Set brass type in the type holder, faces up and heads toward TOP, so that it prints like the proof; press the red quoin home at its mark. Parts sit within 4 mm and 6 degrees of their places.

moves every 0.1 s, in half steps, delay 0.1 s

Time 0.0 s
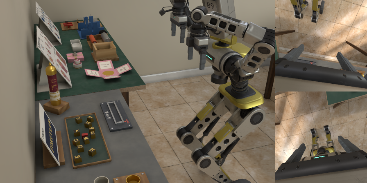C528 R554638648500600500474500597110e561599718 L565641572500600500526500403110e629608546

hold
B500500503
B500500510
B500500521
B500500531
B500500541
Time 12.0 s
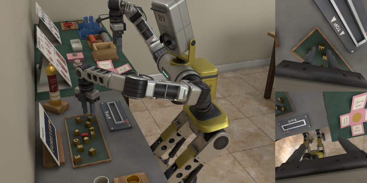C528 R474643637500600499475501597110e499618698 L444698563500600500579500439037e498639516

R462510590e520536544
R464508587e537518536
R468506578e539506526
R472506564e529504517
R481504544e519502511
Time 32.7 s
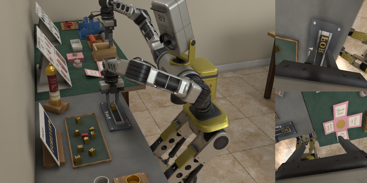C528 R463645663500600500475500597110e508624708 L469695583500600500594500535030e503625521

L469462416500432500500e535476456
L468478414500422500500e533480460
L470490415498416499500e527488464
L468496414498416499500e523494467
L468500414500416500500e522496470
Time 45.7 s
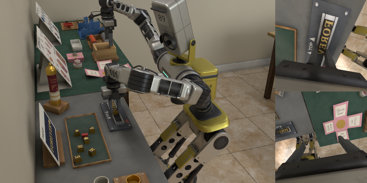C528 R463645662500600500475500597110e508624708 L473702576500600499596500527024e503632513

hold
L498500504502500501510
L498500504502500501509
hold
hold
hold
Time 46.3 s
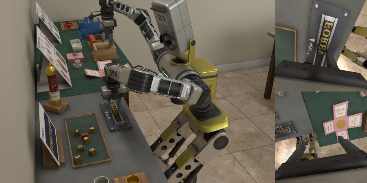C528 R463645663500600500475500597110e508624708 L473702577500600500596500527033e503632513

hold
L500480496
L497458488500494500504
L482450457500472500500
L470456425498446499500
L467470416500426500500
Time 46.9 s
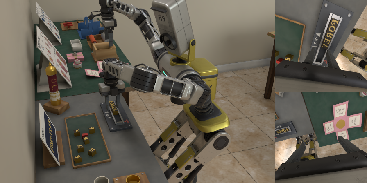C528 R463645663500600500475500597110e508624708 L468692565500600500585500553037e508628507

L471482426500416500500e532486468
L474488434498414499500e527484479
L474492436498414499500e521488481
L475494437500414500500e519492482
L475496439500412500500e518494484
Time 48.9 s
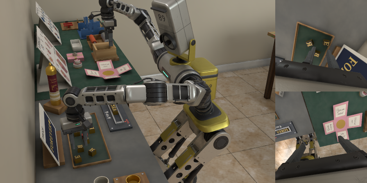C528 R463645663500600500475500597110e508624708 L441696495500600500411500455037e513637494

L493528482500494500500e496528494
L499514497e498514495
hold
L500500500
hold
hold
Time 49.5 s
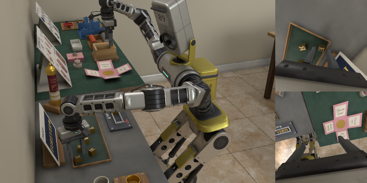C528 R463645663500600500475500597110e508624708 L441699493500600500412500452037e513641493

hold
L499506502500504500500
L499512502500508500500
L500520500
L500520500
L500516500
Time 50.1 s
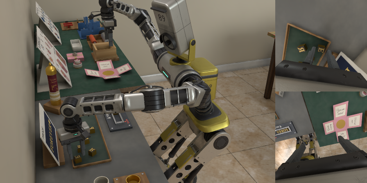C528 R463645663500600500475500597110e508624708 L441702493500600500410500456037e512642493

L500510500
hold
hold
L500500500500500500463
hold
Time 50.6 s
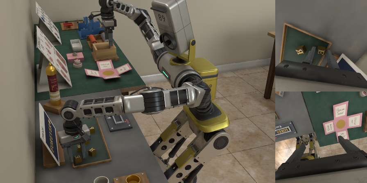C528 R463645663500600500475500597110e508624708 L440704493500600500410500456028e512643493

hold
hold
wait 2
L500476500
L502454505500504500500
L513438534499524502500
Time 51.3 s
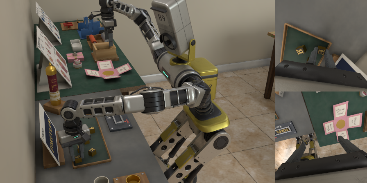C528 R463645663500600500475500597110e508624708 L441700493500600500410500456024e513641493

L527436562500548500500
L534452572500568500500
L533474569501582498500
L529488563501588498500
L528490560500588500500
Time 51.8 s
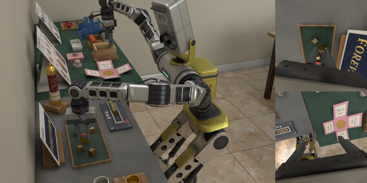C528 R463645663500600500475500597110e508624708 L448689511500600500402500520024e518634491

L526492560500586500500e506492501
L526494560501588498500e503492503
L525496561501588498500e501496503
L528498560503588499500e497500501
L528498560503588499500e497502503
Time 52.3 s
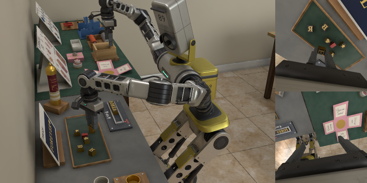C528 R463645663500600500475500597110e508624708 L455688526500600499442500581024e518633492

L526500560500588500500e493502506
L526500560500588500500e490502509
L526500560500588500500e487502510
L526502560501588498500e486504511
L528502560501588498500e485502515
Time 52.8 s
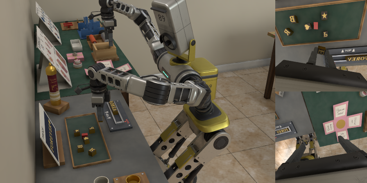C528 R463645663500600500475500597110e508624708 L463688544500600499530501595024e515633494

L528504560501588498500
L528506560502588501500
L531510568502588501500
L532514575500582500500
L531526573500562500500
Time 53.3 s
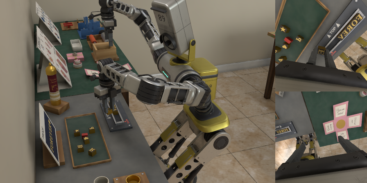C528 R463645663500600500475500597110e508624708 L470690560500600500587501550024e509635501

L528540560501538498500
L518538534501516498500
L506530511
L499516502502500501500
L500506500
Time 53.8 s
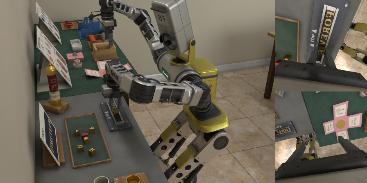C528 R463645663500600500475500597110e508624708 L475699571500600500596500527024e504639505

hold
hold
L500502500
L499506502
L498510504
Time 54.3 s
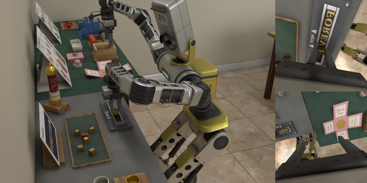C528 R463645663500600500475500597110e508624708 L475699571500600500596500527024e504639505

L498514504
L498514504
L498512504e498498505
L498506504
hold
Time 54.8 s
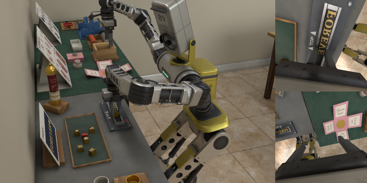C528 R463645663500600500475500597110e508624708 L474703571500600500596500527024e503640506

hold
L500500504500500500510
L500500504500500500509
L500500500
hold
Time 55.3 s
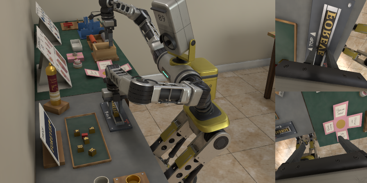C528 R463645663500600500475500597110e508624708 L474703572500600500596500527033e503640506

hold
hold
L501480498
L498460490500500500504
L484450456500492500500
L475450419500482500500
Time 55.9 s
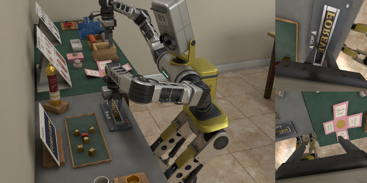C528 R463645663500600500475500597110e508624708 L474697570500600500596500528033e506637503

L467462396500472500500
L465476386500464500500
L463488381500460500500
L463496381498460499500e540508459
L465502382498460499500e534508467
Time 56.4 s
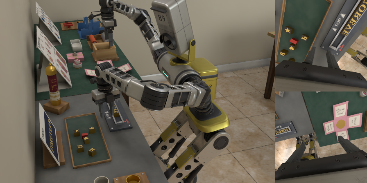C528 R463645663500600500475500597110e508624708 L465689540500600501583500556037e518639489

L465504382499460502500e530510472
L464512384499462502500
L465520391498466499500
L472532409498478499500
L481538435499488502500
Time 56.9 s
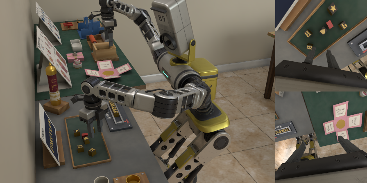C528 R463645663500600500475500597110e508624708 L456693509501600500559499580037e523643483

L489534465
L497526488
L498514499
hold
hold
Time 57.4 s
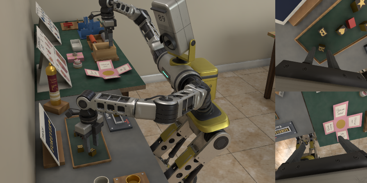C528 R463645663500600500475500597110e508624708 L454700502500600500557500582037e523646482

hold
hold
L500506500500502500500
L501512503500506500500
L502518501
L500520500
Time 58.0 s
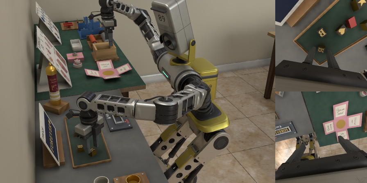C528 R463645663500600500475500597110e508624708 L454702503500600500559500581037e523647482

L500516500
L500510500
L500504500
hold
L500500500500500500463
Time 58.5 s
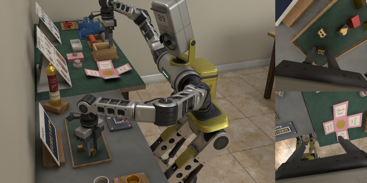C528 R463645663500600500475500597110e508624708 L454704503500600500559500581037e523648482

hold
hold
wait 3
L500480500
L502458505500502500500
L510436531500506500500
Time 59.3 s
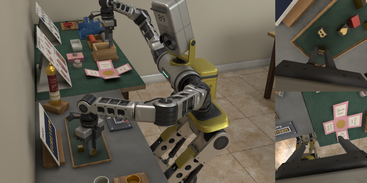C528 R463645663500600500475500597110e508624708 L454702503500600500559500581024e524647482

L521430562500514500500e497464512
L530446590500526500500e495462515
L538468606501536498500e491474516
L541484614501540498500
L541490616501540498500
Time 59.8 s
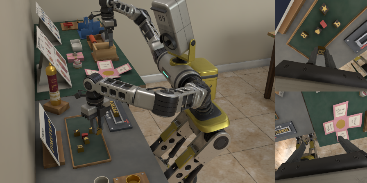C528 R463645663500600500475500597110e508624708 L462688527500600500578500562024e522639486

L542498617500540500500
L542504617500540500500
L541512614501538498500
L538520606503532499500e459492549
L529532583503522499500e467498540
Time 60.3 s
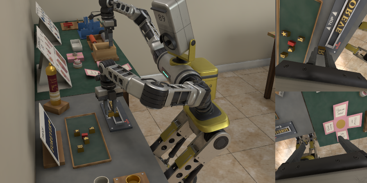C528 R463645663500600500475500597110e508624708 L473690558500600499595500531024e511636497

L520540555502510501500
L509538528
L503528508500500500500
L500516500
hold
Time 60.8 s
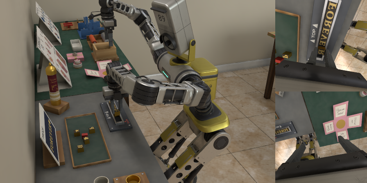C528 R463645663500600500475500597110e508624708 L476698566500600500596500527024e507638501

hold
hold
L500502500
L499506502
L499512502
L499514502
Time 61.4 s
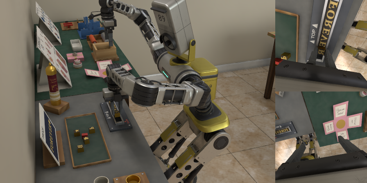C528 R463645663500600500475500597110e508624708 L476700566500600500596500527024e506639501

L498514504
L498510505
L498506504
L498502504
hold
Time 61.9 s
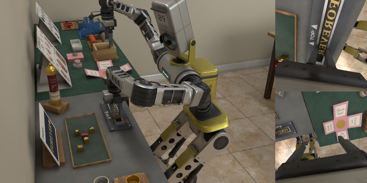C528 R463645663500600500475500597110e508624708 L475703567500600499596500527024e505640502

hold
L498500504502500501510
L498500504502500501509
hold
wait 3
L499478497
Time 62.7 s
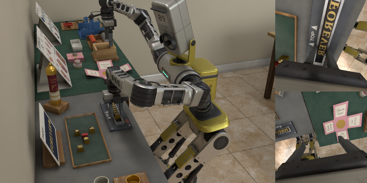C528 R463645663500600500475500597110e508624708 L475703567500600500596500527033e505640502

L495456491500494500496
L473448466500470500500
L452450440500444500500
L445464427500426500500e524482480
L446480428498416499500
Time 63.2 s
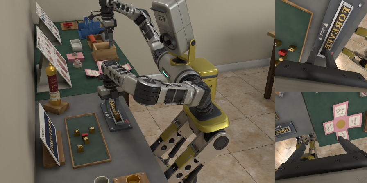C528 R463645663500600500475500597110e508624708 L468691558500600500585500553029e510636498

L446490428498412499500
L445496427500412500500
L444500429499414502500
L446504430497414501500
L446510428497414501500
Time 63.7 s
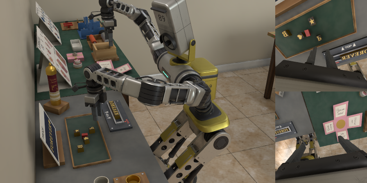C528 R463645663500600500475500597110e508624708 L454689538500600500518500598029e512636496

L446518428500416500500e490506507
L450530434500434500500
L458538447499456502500
L474538469497478501500
L490530489
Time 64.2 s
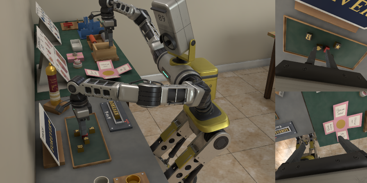C528 R463645663500600500475500597110e508624708 L441697521500600500458500591029e509640498

L496516498499500502500
hold
hold
hold
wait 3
L500504500500506500500
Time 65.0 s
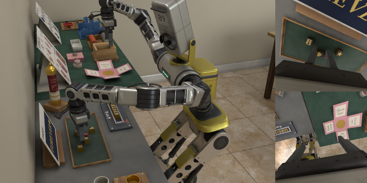C528 R463645663500600500475500597110e508624708 L440700521500600500458500591029e509641497

L499508502500510500500
L499512502
L500512500
L502512501
L502512501
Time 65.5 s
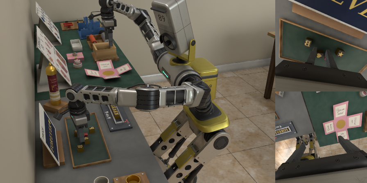C528 R463645663500600500475500597110e508624708 L440702521500600500462500592029e508642497

L500508500
hold
hold
hold
L500504500
L502506501
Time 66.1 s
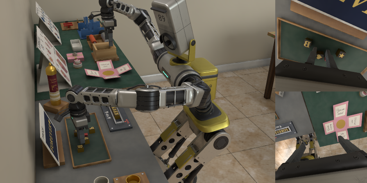C528 R463645663500600500475500597110e508624708 L440703521500600500462500592029e508643497

L508506501
L514502504
L520500509
L526498511
L519500506
